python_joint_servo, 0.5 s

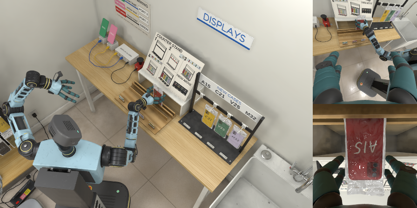R joints 20 4 3 105 -39 -62 -55, 622 -402 147, 74 -62 -26, 64 77 0, 92, tips 19 -54 131, 19 54 131, -19 54 131, -19 -55 131. L joints 95 41 -39 110 -69 90 -65, 383 54 426, 22 -71 -67, -85 -48 23, 112, tips 19 66 131, 19 -66 131, -19 -66 131, -19 66 131. Torso joints 662. Base. Camera -443 -476 1587, 56 4 -83, 9 -100 1
right.servo_j([0.354, 0.063, 0.049, 1.828, -0.683, -1.073, -0.966])
right.gripper.move(0.092)
right.move_thumb(0.019, -0.054, 0.131)
right.move_index(0.019, 0.054, 0.131)
right.move_middle(-0.019, 0.054, 0.131)
right.move_ring(-0.019, -0.055, 0.131)
left.servo_j([1.659, 0.709, -0.686, 1.911, -1.199, 1.577, -1.129])
left.gripper.move(0.112)
left.move_thumb(0.019, 0.066, 0.131)
left.move_index(0.019, -0.066, 0.131)
left.move_middle(-0.019, -0.066, 0.131)
left.move_ring(-0.019, 0.066, 0.131)
torso.move(0.662)
base.move(0.000, 0.000, 0.000)

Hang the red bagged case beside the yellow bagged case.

right.servo_j([0.354, 0.064, 0.050, 1.826, -0.680, -1.070, -0.967])
right.gripper.move(0.067)
right.move_thumb(0.018, -0.049, 0.131)
right.move_index(0.019, 0.051, 0.131)
right.move_middle(-0.019, 0.051, 0.131)
right.move_ring(-0.019, -0.040, 0.131)
